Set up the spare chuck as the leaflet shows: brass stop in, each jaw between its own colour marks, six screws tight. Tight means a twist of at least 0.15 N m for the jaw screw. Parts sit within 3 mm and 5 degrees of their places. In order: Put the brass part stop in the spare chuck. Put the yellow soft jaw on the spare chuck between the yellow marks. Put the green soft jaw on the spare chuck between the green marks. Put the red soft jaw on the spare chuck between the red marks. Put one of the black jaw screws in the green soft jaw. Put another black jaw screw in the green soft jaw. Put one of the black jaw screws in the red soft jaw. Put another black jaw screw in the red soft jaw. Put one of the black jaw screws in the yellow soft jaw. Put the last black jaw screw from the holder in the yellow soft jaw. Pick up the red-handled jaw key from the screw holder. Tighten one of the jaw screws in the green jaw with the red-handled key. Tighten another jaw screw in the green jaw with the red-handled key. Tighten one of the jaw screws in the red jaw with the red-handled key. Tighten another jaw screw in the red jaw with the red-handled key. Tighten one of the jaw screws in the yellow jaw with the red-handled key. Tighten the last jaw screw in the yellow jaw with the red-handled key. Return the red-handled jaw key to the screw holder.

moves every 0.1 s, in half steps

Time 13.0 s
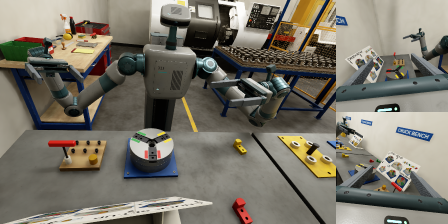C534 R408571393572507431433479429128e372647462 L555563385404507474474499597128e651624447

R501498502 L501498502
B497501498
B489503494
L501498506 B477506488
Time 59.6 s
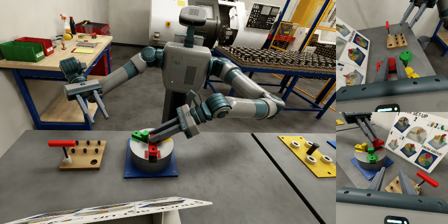C534 R443604379559554440428500430046e397629478 L494606364417555490489500599021e625583409

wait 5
L503496501
hold
hold
hold
L503506503
L503514503499500498500
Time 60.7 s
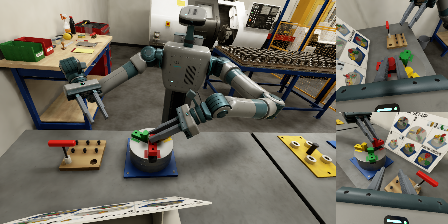C534 R443604379559554440428500430046e397629478 L494606364417556490489500599021e625583409

L503522503
L503522503
L502520504
L503514503
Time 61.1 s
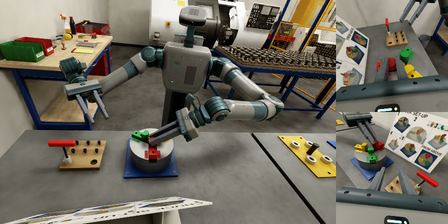C534 R443604379559554440428500430046e397629478 L495610364418556490489500599021e625585409

L505506502
L508500503500500500500
L503500503501500488500
L499502503502500479500
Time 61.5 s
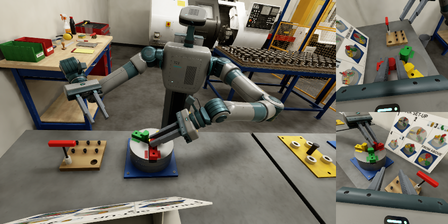C534 R443604379559554440428500430046e397629478 L495611364418557491489500599021e625585409

L496504502502500479500
L498504501501500488500
hold
L503500501
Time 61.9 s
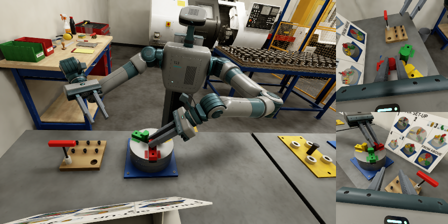C534 R443604379559554440428500430046e397629478 L494612364424565491489500599021e621580408

hold
hold
L501500502500500500515
L501500502500500500511
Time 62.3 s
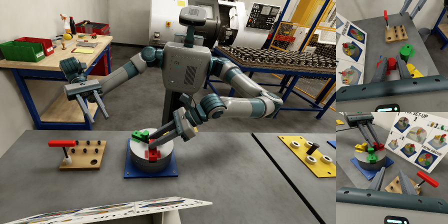C534 R443604379559554440428500430046e397629478 L494612364424565492489500599036e621581408

hold
hold
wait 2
L503474503
L508452503
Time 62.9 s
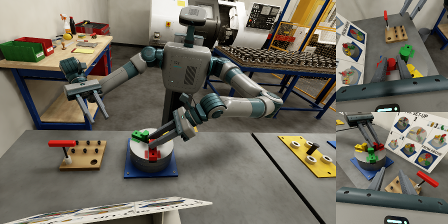C534 R443604379559554440428500430046e397629478 L494611364424565492489500599032e621580408

L535436504498496501500
L566440505498490501500
L603454503498482501500
L623472503499476503500e615480540
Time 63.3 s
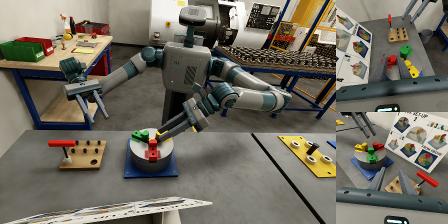C534 R443604379559554440428500430046e397629478 L506602364425564485482501598032e629575410

L633488503499472503500
L636498504498470505500
L636502504498470505500
L636504504498472505500
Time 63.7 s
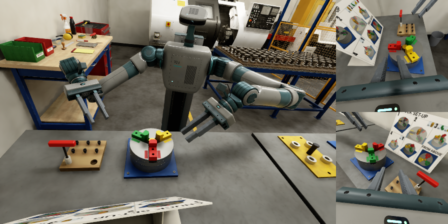C534 R443604379559554440428500430046e397629479 L529601364427562471464502593032e651573419

L638504503498472505500
L638506503498472505500e605508579
L638506503498470505500
L636506504496472506500
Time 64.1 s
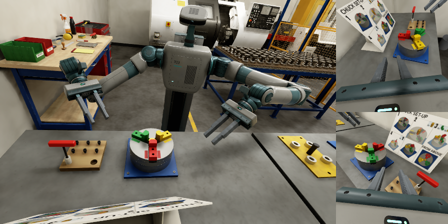C534 R444604379559554440428500430046e397629478 L553602364431559458449501586032e670575433

L631504503497472508500
L627504503497474508500
L612504504498478505500
L597504504497484503500
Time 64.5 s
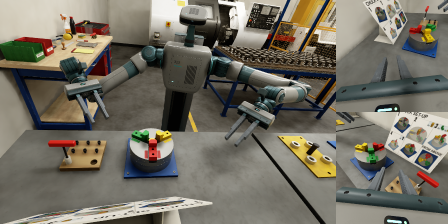C534 R444604379559554440428500430046e397629478 L574603364436555447436500577032e684577449

L572504504
L552502503
L528500503
hold
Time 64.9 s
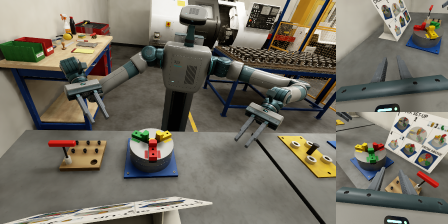C534 R444604379559554440428500430046e397629478 L582604364437554445435501576032e689578456

L503498503
hold
hold
hold
hold
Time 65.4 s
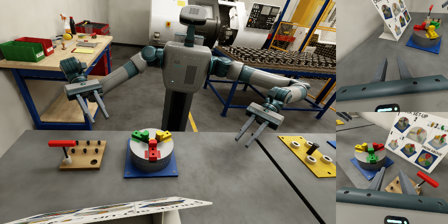C534 R444604379559554440428500430046e397629478 L583604364437554445435501576032e690578457

L498500501e497494495
L496500502
hold
hold
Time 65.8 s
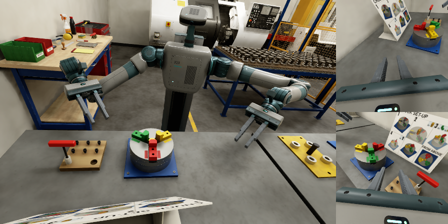C534 R444604379559554440428500430046e397629478 L582604364437554445435501576032e689577457

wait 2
R501492502e501494497 L499492503e498496496
R501482502e501484497 L499482503e498484496
R499468503e501470497 L499468503e498470496
R499456503e501458497 L502454504e498460496
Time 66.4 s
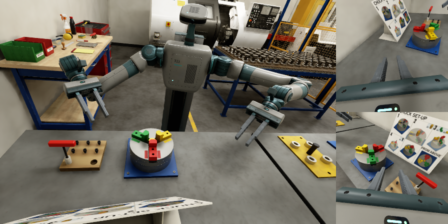C534 R444601379559554440428500430046e397626478 L582601364437554445435501576032e689575456

R499444503e502448495 L502442504e498452496
R501436502e501442493 L501436502e498446496
R501434502e501442493 L499436503e497444495
R501440502e500444496 L499442503e497446495
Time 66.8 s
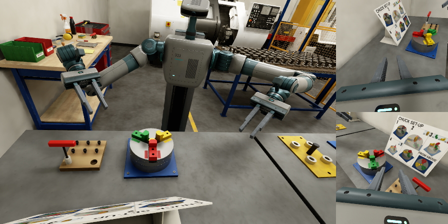C534 R444590379559554440428500430046e397617478 L582590364437554445435501576032e689566456

R499444503e501446497 L499444503e498448496
R500446504e501448497 L501446502e498448496
R500448504e501450497 L501448502e498450496
R501450502e503452497 L501450502e498454496
